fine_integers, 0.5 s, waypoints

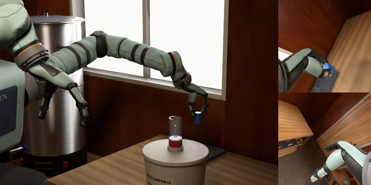R 415 -138 386, 0 0 -100, 100 0 0, 81, tips 13 -10 103, 18 89 104, 3 90 105. L 498 542 214, 1 1 -100, -70 -72 -1, 16, tips 13 -25 104, 18 -54 105, 4 -54 105. Base. Camera 889 -842 638, -39 89 -24, 92 40 -2
41476,-13759,38555,-22196,-22210,51,8060,1259,-1032,10330,1784,8896,10429,338,8961,10529,49752,54161,21351,-29026,11801,-84,1601,1270,-2526,10436,1756,-5353,10543,381,-5422,10515,0,0,0

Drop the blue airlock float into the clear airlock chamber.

41491,-13781,38549,-22195,-22213,18,8060,1258,-1031,10331,1785,8896,10429,337,8961,10529,49234,37518,31398,-29096,11862,-28,149,1366,-3556,10141,1778,-4682,10364,366,-5088,10380,-3,0,1
